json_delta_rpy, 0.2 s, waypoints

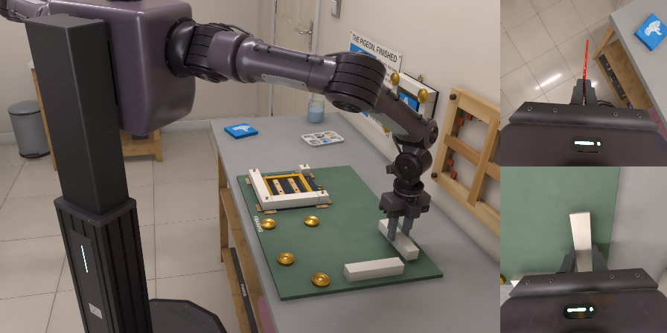R 317 -613 46, 0 0 -100, 75 -67 0, 29. L 440 361 197, 41 8 -91, 18 -98 0, 3. Base. Camera -651 -784 725, 74 48 -47, 55 -84 1

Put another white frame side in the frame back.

{"right": {"position": {"x": 11.6, "y": 26.4, "z": 20.9}, "rotation": {"roll": 0.0, "pitch": 0.1, "yaw": -0.1}, "grip": 0.00}, "left": {"position": {"x": -0.3, "y": 0.2, "z": 0.1}, "rotation": {"roll": -0.1, "pitch": 0.0, "yaw": 0.0}, "grip": 0.00}}
